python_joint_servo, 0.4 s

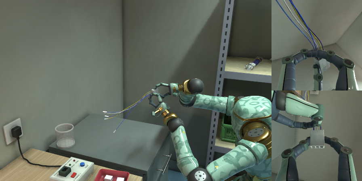R joints 103 12 -54 114 17 -103 49, 497 21 310, 98 10 -17, 15 17 97, 14, tips 0 -11 96, 0 13 95. L joints 77 36 -56 117 -45 -39 -76, 520 38 300, 70 -36 62, -49 38 78, 0, tips 0 5 85, 0 -3 85. Torso joints 131. Camera 379 1049 689, 19 -92 -34, -98 -20 1
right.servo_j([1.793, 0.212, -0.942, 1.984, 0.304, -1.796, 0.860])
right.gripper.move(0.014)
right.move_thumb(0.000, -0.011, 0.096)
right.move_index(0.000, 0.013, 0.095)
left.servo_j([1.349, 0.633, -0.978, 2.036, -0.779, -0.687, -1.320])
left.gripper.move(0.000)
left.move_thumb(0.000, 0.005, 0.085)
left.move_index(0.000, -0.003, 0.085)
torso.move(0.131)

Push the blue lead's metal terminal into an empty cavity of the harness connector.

right.gripper.move(0.000)
right.move_thumb(0.000, 0.020, 0.070)
right.move_index(0.000, -0.026, 0.058)
left.servo_j([1.347, 0.634, -0.973, 2.022, -0.788, -0.673, -1.307])
left.move_thumb(0.000, 0.002, 0.083)
left.move_index(0.000, 0.002, 0.082)
